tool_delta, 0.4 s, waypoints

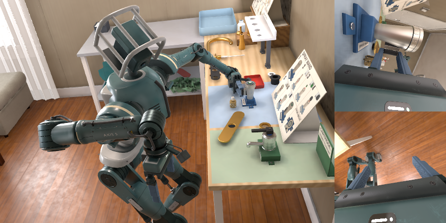R -104 696 678, 0 100 0, -34 0 -94, 110. L 274 951 1540, 10 0 -100, 0 -100 0, 35. Base. Camera 1023, -7 55 83, 99 13 0

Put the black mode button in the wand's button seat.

R500500500 L502500501500500500510 B500500500
